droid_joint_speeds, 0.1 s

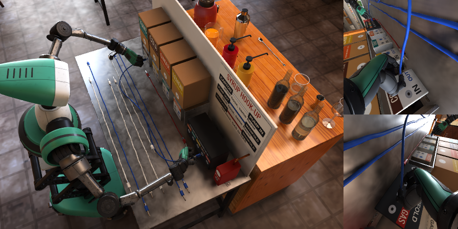R joints 30 58 -16 86 98 -48 -125, 625 -376 849, 84 -9 -53, -1 98 -18, 0, tips 17 35 107, 19 55 109, 6 43 66, -10 41 58, -21 41 53. L joints -45 123 15 84 33 29 -11, 627 387 857, 84 8 -54, 1 99 16, 0, tips 17 -34 106, 19 -56 108, 7 -43 65, -9 -41 58, -21 -40 53. Torso joints 202. Base. Camera 249 -897 2192, 23 51 -83, 91 -42 0

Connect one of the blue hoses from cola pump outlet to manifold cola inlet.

[0.00, 0.00, 0.00, 0.00, 0.00, 0.00, 0.00, 1.00, 0.000, 0.000, 0.000, 0.000, 0.000, 0.000, 0.000, 0.000, 0.000, 0.000, 0.000, 0.000, 0.000, 0.000, 0.000, -0.01, 0.01, 0.01, -0.02, 0.00, 0.01, 0.01, 1.00, 0.000, 0.000, 0.000, 0.000, 0.000, 0.000, 0.000, -0.010, -0.008, 0.000, 0.000, 0.000, 0.000, 0.000, 0.000, 0.000, 0.000, 0.000, 0.00]
